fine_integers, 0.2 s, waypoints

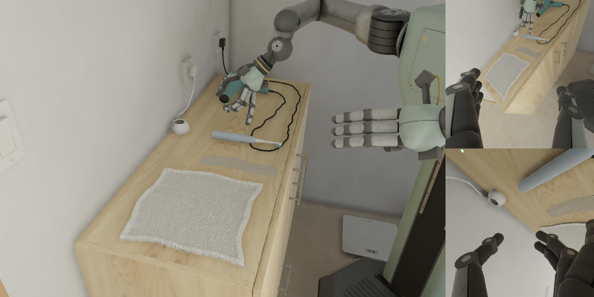R 460 -492 161, 65 -28 -71, -5 91 -41, 56, tips 0 -38 145, 23 103 128, 0 36 146, -23 33 147. L 463 66 305, 17 -81 -56, -90 12 -43, 126, tips 0 76 145, 23 -74 147, 0 -74 147, -23 -74 147. Camera 980 452 655, -40 -75 -53, -88 48 0
45995,-49152,16066,-2555,23974,-4885,5608,0,-3781,14495,2303,10308,12798,0,3597,14645,-2303,3304,14664,46282,6570,30544,14298,-20361,12073,12610,0,7576,14485,2303,-7410,14652,0,-7410,14652,-2303,-7410,14652

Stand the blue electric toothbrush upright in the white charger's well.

45162,-48986,13690,1976,24916,-3813,5665,0,-3866,14537,2303,10286,12821,0,3607,14638,-2303,3366,14697,46299,6584,30535,14281,-20359,12087,12610,0,7576,14485,2303,-7410,14652,0,-7410,14652,-2303,-7410,14652
